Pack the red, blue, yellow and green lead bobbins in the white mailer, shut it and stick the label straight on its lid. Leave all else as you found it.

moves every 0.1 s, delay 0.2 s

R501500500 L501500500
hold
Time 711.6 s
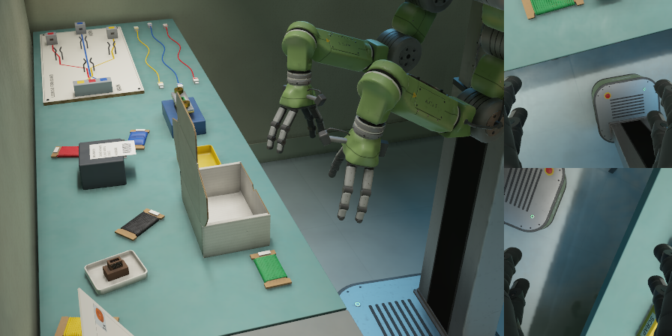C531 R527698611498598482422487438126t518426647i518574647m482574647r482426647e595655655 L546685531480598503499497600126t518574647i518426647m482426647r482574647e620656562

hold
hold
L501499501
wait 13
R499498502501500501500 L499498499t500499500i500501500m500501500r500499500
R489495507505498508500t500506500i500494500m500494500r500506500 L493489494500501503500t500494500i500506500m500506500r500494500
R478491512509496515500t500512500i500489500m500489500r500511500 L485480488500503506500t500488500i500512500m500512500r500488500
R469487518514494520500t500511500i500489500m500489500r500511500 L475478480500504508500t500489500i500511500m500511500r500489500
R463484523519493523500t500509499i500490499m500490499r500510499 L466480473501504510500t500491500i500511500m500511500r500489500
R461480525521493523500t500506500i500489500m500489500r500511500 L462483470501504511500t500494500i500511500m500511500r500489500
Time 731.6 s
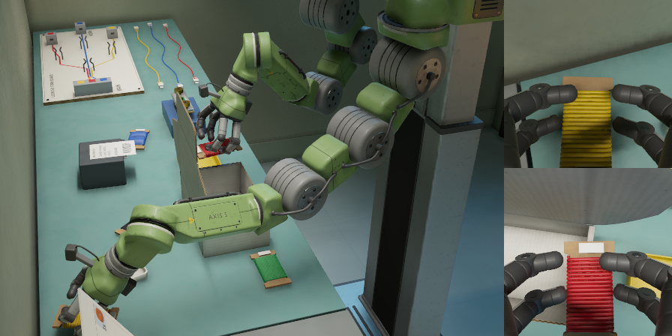C531 R473687582453587482457496590031t518471634i518518629m482532632r482471631e543679640 L415710470436577502503500600029t518528631i518483628m482466634r482533633e519670512

R509508457496499503500
R504514469497499503500
R500517481
R499511493498499501500
R500503500
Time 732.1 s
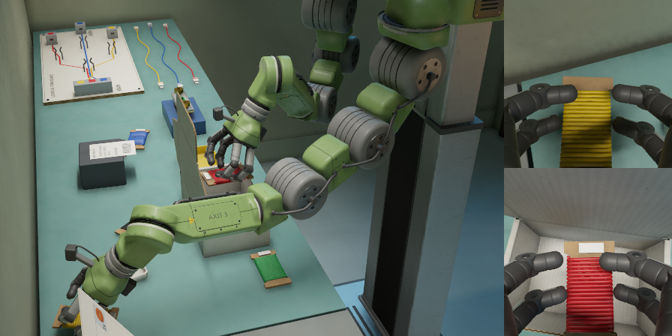C531 R479690557449583476457499590031t518471634i518518629m482532632r482471631e540681630 L415710470436577502503500600029t518528631i518483628m482466634r482533633e519669512

hold
hold
hold
hold
hold
R500499502
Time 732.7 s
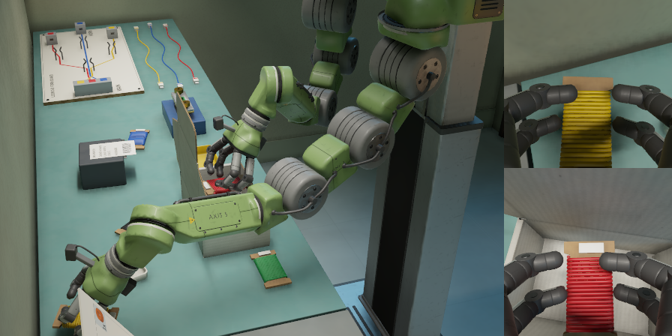C531 R479693555448582475456500590031t518471634i518518629m482532632r482471631e540683630 L415710470436577502503500600029t518528631i518483628m482466634r482533633e519669512

hold
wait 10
L503487502
L506474504500501500500
L513467507500502500500m500508498
R501502501 L521464511500503500500
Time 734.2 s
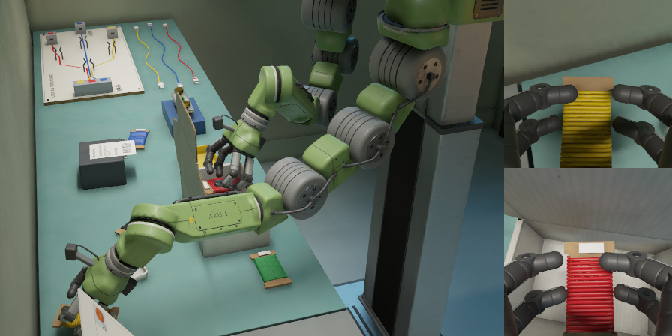C531 R478693555448582475456500590031t518471634i518518629m482532632r482471631e540683630 L415708470436576502503500600029t518528631i518483628m482466634r482533633e519669512

R499513502501500499500 L529466514500503500500
R496525502501500497500 L533469516500503500500
R494532502501500497500 L534471517500504499500
R494535502502500497500 L533472516500504499500
R495533502502500497500 L531474515501504499500
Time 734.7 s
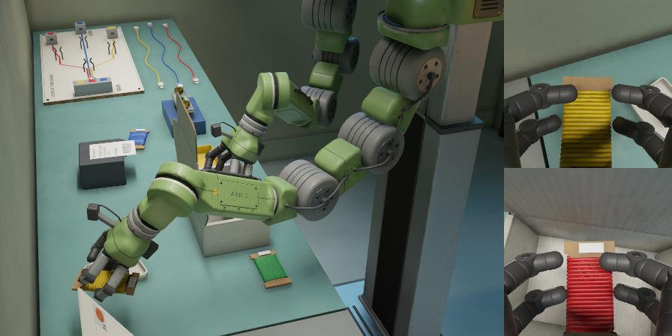C531 R477699555450583475456500590031t518471634i518518629m482532632r482471631e540684631 L427691476435576504507500600029t518528631i518483628m482466634r482533633e526673515

R496528501501500497500 L529476514501504499500
R497522500 L524479512500504499500
R498517500500500499500 L519484510
R499509500 L511491506
L503497503501501500500
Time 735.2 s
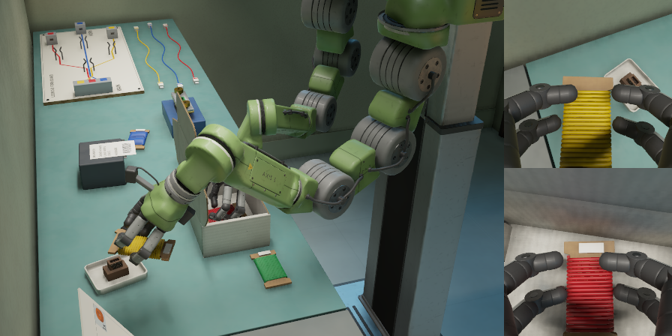C531 R475716555455586478456500590031t518471634i518518629m482532632r482471631e540688632 L443678483436576508513500599029t518528631i518483628m482466634r482533633e533673517

hold
hold
hold
hold
hold
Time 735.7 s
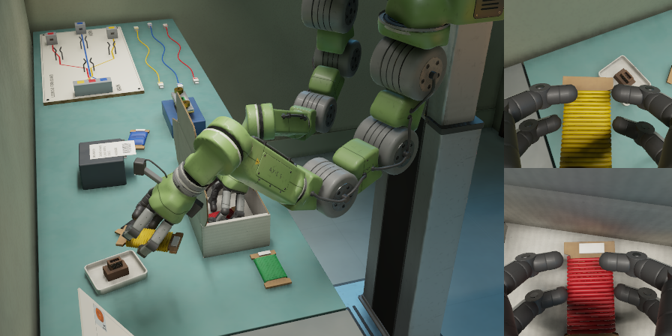C531 R474717555455587478456501590031t518471634i518518629m482533632r482472630e539688632 L446676485436576510514500599029t518528631i518483628m482466634r482533633e534673518

L500498502
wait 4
R501501502r500506499
R501499502t500498502i500504505m500496503r500502504
R501497502t500490510i500514512m500505510r500492512
R501495502t500484512i500526516m500512513r500483515
R501494501i500520511m500514510r500485512
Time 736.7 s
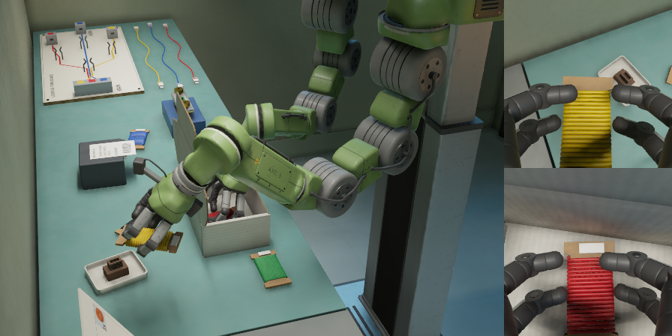C531 R474717555455587478456500590032t518470634i518519630m482533633r482472630e539688632 L445675485436576510515500599029t518528631i518483628m482466634r482533633e534673518

R501491501i500516506r500484507
R503479501r500494503
R506467502
R507457503499500502500t500498500r500501500
R507451505498500505500
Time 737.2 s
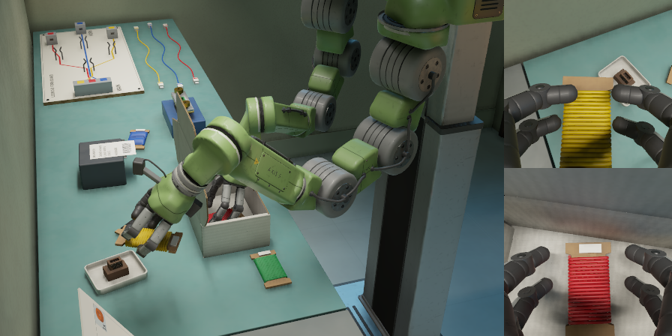C531 R475712555455587478456500590075t518454647i518546647m482548646r482452647e539686631 L445675485436577510515500599029t518528631i518483628m482466634r482533633e534673518

R508451512499497505500
R508455522501495503500
R506466536503493502500
R503478547505491503500e509498523
R498487553506490503500e511504525 Le499500499
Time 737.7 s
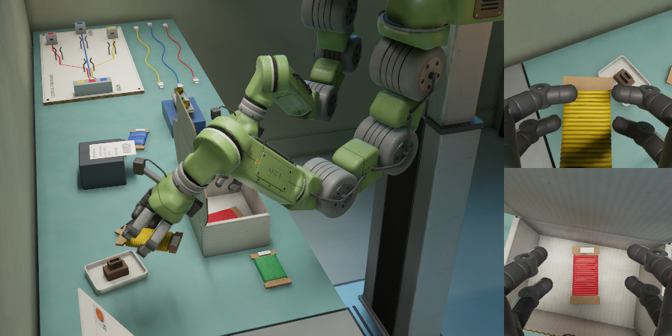C531 R478687560451583475452499588078t518452647i518547647m482548646r482453647e540679632 L445675485436576510515500599029t518528631i518483628m482466634r482533633e534673518

R493493554507490503500e512504523 Le499499500
R487498553507489502500
R481501551507487502500
R472503546507485501500
R465505540507484501500
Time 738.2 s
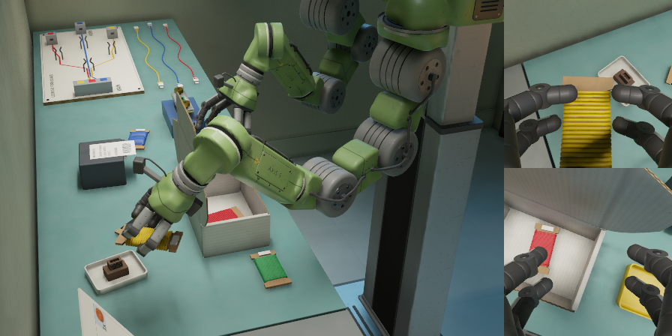C531 R476680587451583473437488576078t518452647i518547647m482548646r482453647e546680644 L445675485436576510515500599029t518528631i518483628m482466634r482533633e534673518

R460507535506483500500
R456508531505483499500
R455508530502483499500
R456509531500484498500
R458510533499485498500
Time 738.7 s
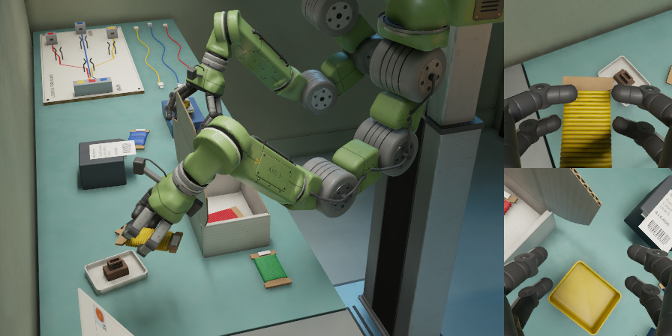C531 R457683607461586468416481551078t518452647i518547647m482548646r482453647e539678643 L445675485436576510515500599029t518528631i518483628m482466634r482533633e534673518

R460511535497486497500
R463512538495487497500
R466512541494489497500
R469514543494490496500
R471517543493490496500
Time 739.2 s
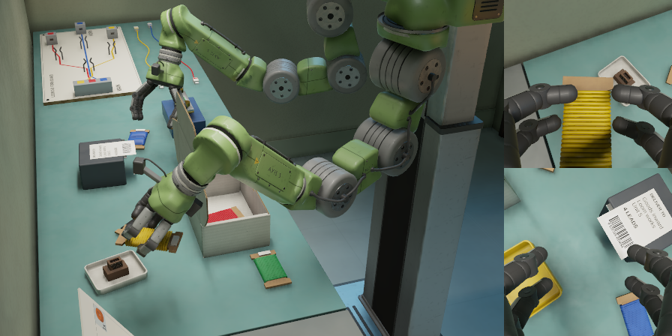C531 R434689625477586455404488526078t518452647i518547647m482548646r482453647e516672648 L445675485436576510515500599029t518528631i518483628m482466634r482533633e534673518

R474521543492490496500
R477525541493491497500
R482528534494492498500
R487531525495494498500
R493529515498496499500
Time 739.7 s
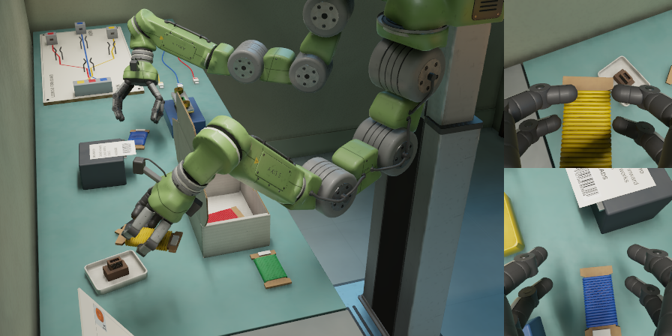C531 R419699648494580440400498507078t518452647i518547647m482548646r482453647e495664662 L445675485436576510515500599029t518528631i518483628m482466634r482533633e534673518

R497524506500497500500
R500514501
hold
hold
hold
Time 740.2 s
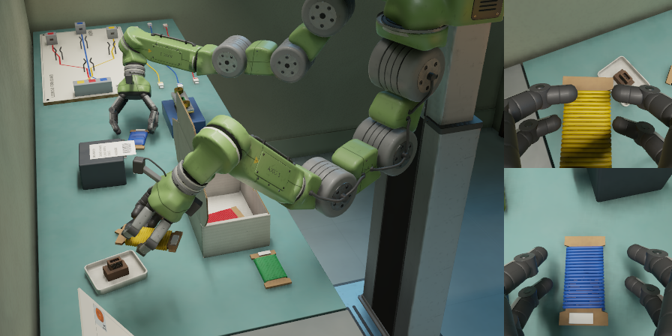C531 R415712656501576435400500499078t518452647i518547647m482548646r482453647e487664669 L445675485436577510515500599029t518528631i518483628m482466634r482533633e534673518

hold
hold
R501499498
hold
hold
R502499499
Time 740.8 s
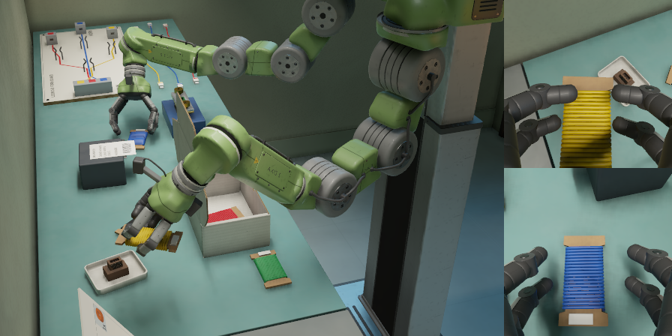C531 R415713656501577436400500499078t518452647i518547647m482548646r482453647e487664668 L445675485436577510515500599029t518528631i518483628m482466634r482533633e534673518

hold
hold
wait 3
R502503497500501500500t500505498i500495498m500495498r500505498
R503508493t500510492i500490490m500489490r500510490
R504510492500501500500t500512488i500488486m500487487r500512486
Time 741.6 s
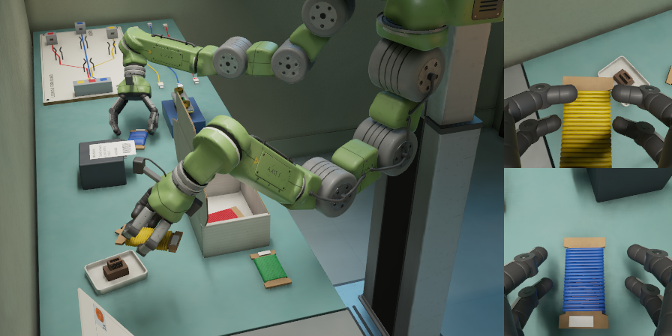C531 R415712656501577436400500499078t518452647i518547647m482548646r482453647e487664668 L445675485436577510515500599029t518528631i518483628m482466634r482533633e534673518

R504509492t500512487i500489487m500488487r500511487
R503509492500501500500t500509491i500489492m500489492r500511492
R501507493i500490497m500490497r500510497
R501506495i500497499m500502500r500499500
R502505496t500503500i500496500
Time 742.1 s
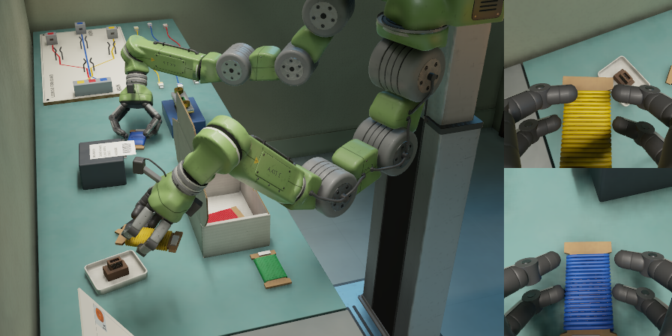C531 R416717652499577436400500501044t518470632i518530631m482531632r482468632e490669666 L445675485436577510515500599029t518528631i518483628m482466634r482533633e534673518

R502505497t500502501i500499500m500501500
R501504499499500500500t500496503i500496498m500496499r500504499
Rt500496502i500495498m500493499r500507499
Rt500498501i500495498m500492499r500508498
R502501499t500501500i500496499m500492499r500508498
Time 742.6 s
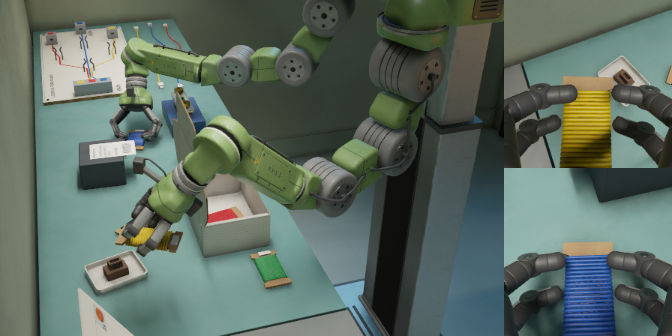C531 R416719650499577436400500501035t518472632i518524630m482533631r482466631e490670665 L445675485436577510515500599029t518528631i518483628m482466634r482533633e534673518

hold
R502499500
R502496500
R501492499t500499500i500501500m500494499r500506499
R501488499
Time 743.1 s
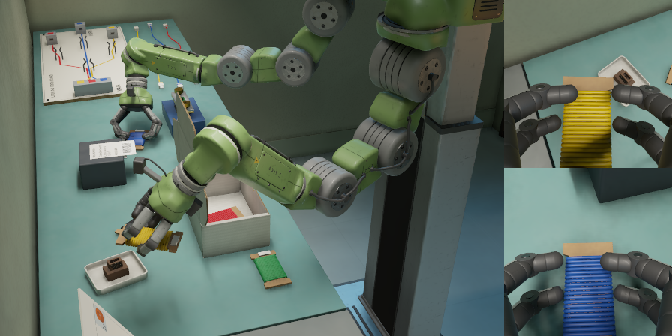C531 R416718650499577436400500501032t518471633i518518628m482532631r482468631e490670665 L445675485436576510515500599029t518528631i518483628m482466634r482533633e534673518

R501480500t500501500i500500499m500493498r500507499
R502476500t500501500i500499500
R502483500
R501493500
hold
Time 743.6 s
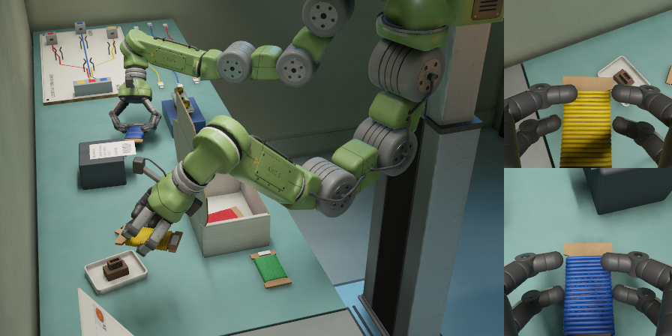C531 R416711650499577436400500502032t518471633i518519628m482532631r482468631e490666665 L445675485436577510515500599029t518528631i518483628m482466634r482533633e534673518

hold
hold
R500486499500501500500
R497472498500503500500
R487465494500508500500
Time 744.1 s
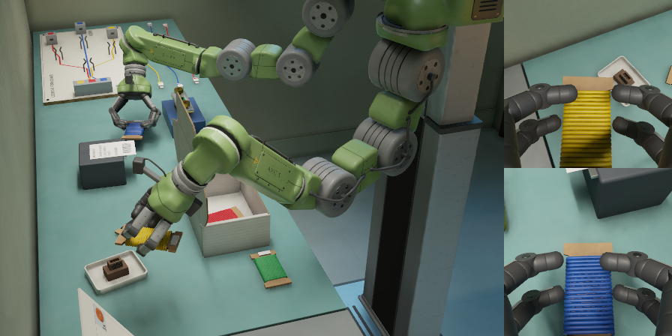C531 R416709650499577436400500501031t518471633i518518628m482532631r482468632e490665665 L445675485436577510515500599029t518528631i518483628m482466634r482533633e534673518

R477466490500512500500
R471470489500514500500e487491496 Le499499500
R471476488500514500500
R477481490500512501500
R483485493500510501500
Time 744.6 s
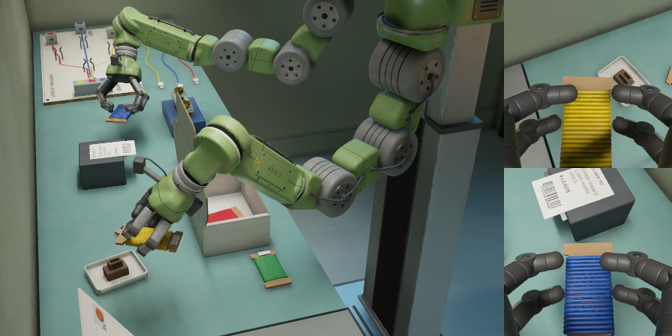C531 R406694647489577437402501518031t518471633i518518628m482532631r482468632e486658664 L445675485436576510515500599029t518528631i518483628m482466634r482533633e534673518

R492492496
R499497499500502501500
hold
hold
hold
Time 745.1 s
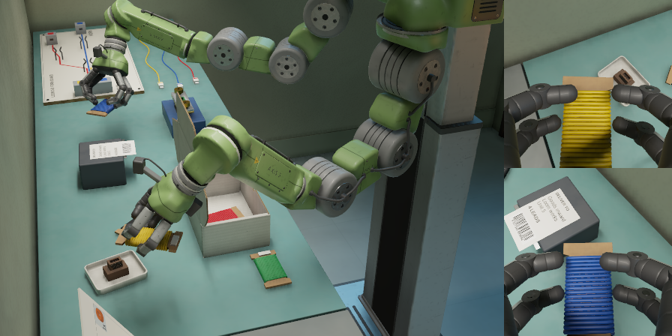C531 R398688643480577439405500531031t518471633i518518628m482532631r482468632e484656662 L445675485436576510515500599029t518528631i518483628m482466634r482533633e534673518

R501499500
hold
B498501500
B488504500
B475508500
B462513499
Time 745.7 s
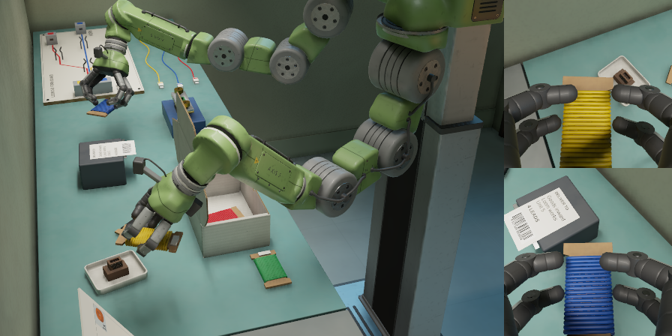C531 R398688643480577439405500532031t518471633i518518628m482532631r482468632e484656662 L446675485436577510515500599029t518528631i518483628m482466634r482533633e535673518

B452516499
B445518499
B444519499
B447518499
B453516499
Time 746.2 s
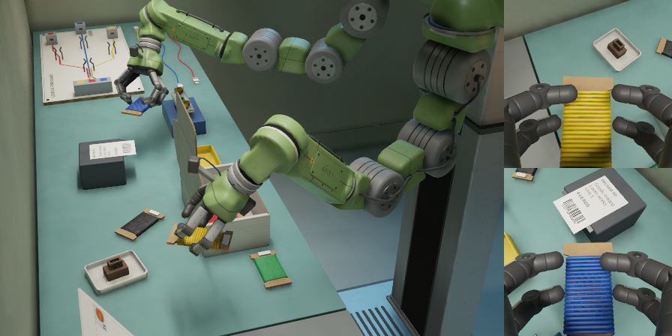C531 R425687643479576439405500532031t518471633i518518628m482532631r482468632e507656662 L472675485436576510515500599029t518528631i518483628m482466634r482533633e557673517

B462513499
B475509500
B489504500
hold
hold
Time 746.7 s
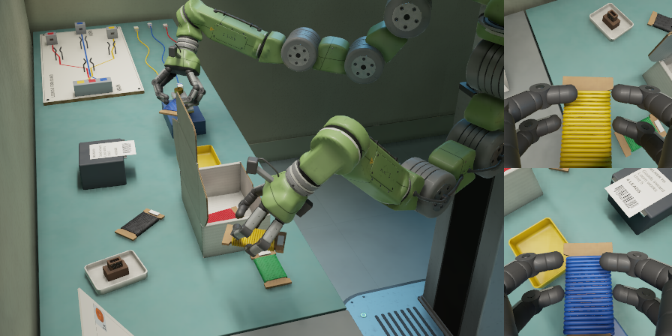C531 R447687642479576439405499532031t518471633i518518628m482532631r482468632e531656661 L493675484436576510515500599029t518528631i518483628m482466634r482533633e581672516

hold
hold
hold
hold
hold
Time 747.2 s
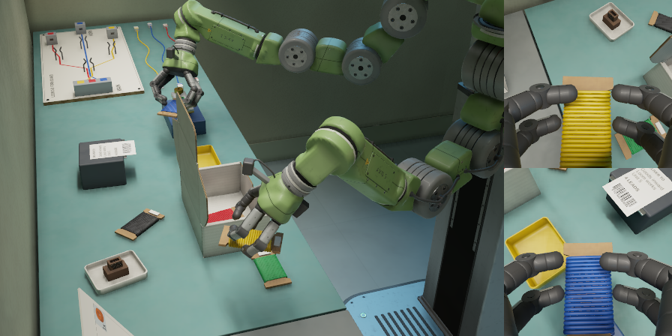C531 R445688643479577439405500532031t518471633i518518628m482532631r482468632e532656661 L492675484436577510515500599029t518528631i518483628m482466634r482533633e581673516

hold
hold
hold
hold
hold
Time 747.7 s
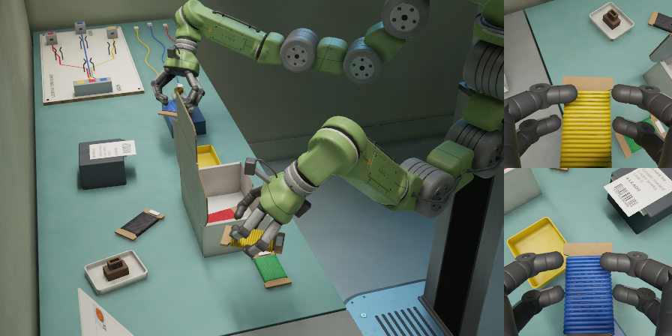C531 R446688643479577439405500532031t518471633i518518628m482532631r482468632e532656661 L492675484436577510515500599029t518528631i518483628m482466634r482533633e581673516

hold
hold
hold
hold
hold
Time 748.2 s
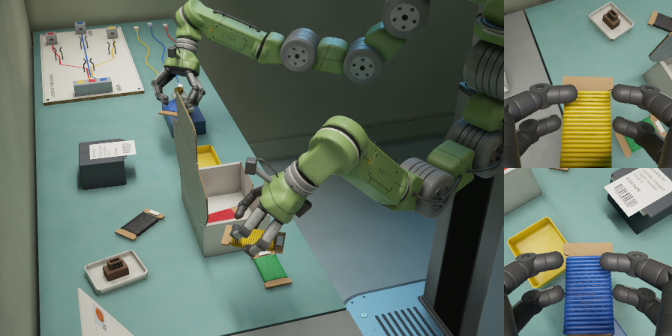C531 R446688643479577439405500532031t518471633i518518628m482532631r482468632e532656661 L492675484436577510515500599029t518528631i518483628m482466634r482533633e581673516

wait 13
L502492510500498500500
L501486522500495500500
L501492535500493499500
L500504546500493499500
L499511550500493499500
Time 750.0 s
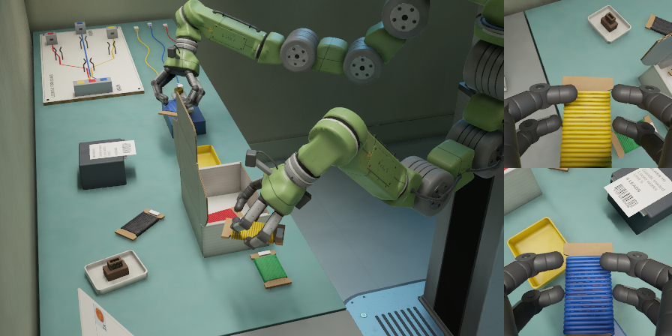C531 R446688642479577439405500532031t518471633i518518628m482532631r482468632e532656661 L492672488436576508512500599029t518528631i518483628m482466634r482533633e582672519

L498513550501492499500
L495513549501491498500
Re499499500 L492512549501491498500e498510526
L490509549501492498500e495506524
L489508549501492498500e492502524
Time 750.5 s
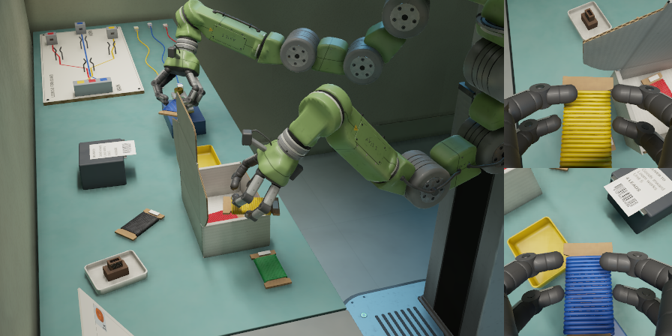C531 R446688643479577439405500532031t518471633i518518628m482532631r482468632e532656661 L491678514438578498496499600029t518528631i518483628m482466634r482533633e585679535

L488506549500492498500
L488506549500493499500
L488508548500494499500
L488515545500494499500
L488527534500495499500
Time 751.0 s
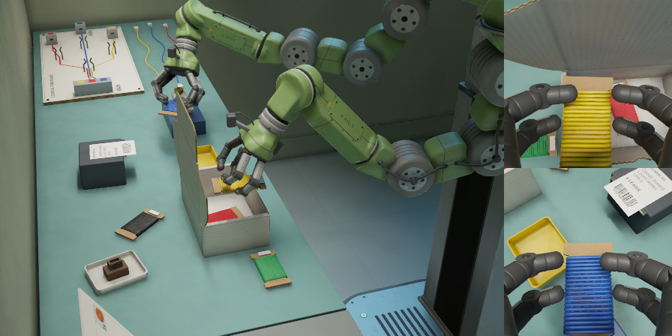C531 R446688643479577439405500532031t518471633i518518628m482532631r482468632e532656661 L484682541441580489481499598029t518528631i518483628m482466634r482533633e581680548

L489538521500496499500
L491542508501498498500
L493540500502500497500
L495535496502500496500
L496530496501500497500
